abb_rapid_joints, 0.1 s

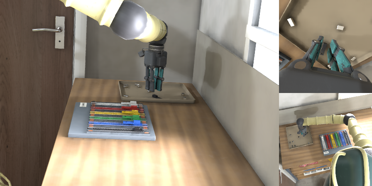R joints 58 40 105 86 66 82 135, 796 -228 49, 1 0 -100, 100 -1 1, 25. Torso joints 831. Base. Camera -390 -1676 509, 59 77 -26, 80 -59 6
MoveAbsJ [57.6,40.3,105.5,85.8,65.9,81.7,134.7], vmax, fine, tool0;
g_MoveTo 24.5;
Set_torso [831.3];
Set_base [0.0,0.0,0.0];

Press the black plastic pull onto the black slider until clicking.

Set_base [-0.1,0.0,0.0];
